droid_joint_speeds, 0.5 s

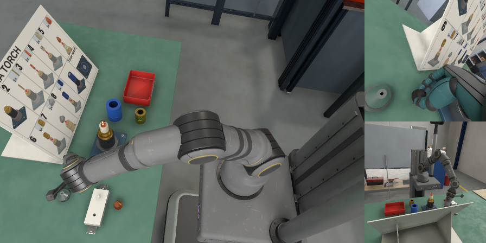R joints -27 43 -16 92 -38 41 101, 561 36 20, -1 0 -100, 56 -83 0, 15, tips 12 23 105, 17 49 106, 3 50 105. Torso joints 565. Base. Camera 304 345 815, -5 -57 -82, -99 -9 12

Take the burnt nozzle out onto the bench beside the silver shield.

[0.08, -0.24, 0.09, 0.16, -0.13, -0.08, -0.20, 0.69, -0.001, -0.018, 0.000, 0.000, 0.021, 0.001, 0.000, 0.017, 0.001, 0.000, 0.000, 0.000, 0.000]
